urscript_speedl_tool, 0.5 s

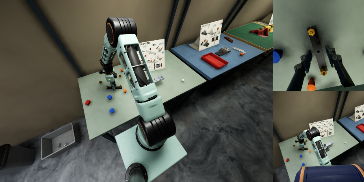R -215 691 537, 0 100 0, -4 0 100, 45. Base. Head -27 55. Camera 719, 0 82 57, 100 0 0

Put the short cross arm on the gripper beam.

speedl(in_tool([0.000, 0.000, 0.001, 0.00, 0.00, 0.00]), a=5)
rq_move(244)
set_base([0.000, 0.000, 0.000])
set_head([0.00, 0.00])
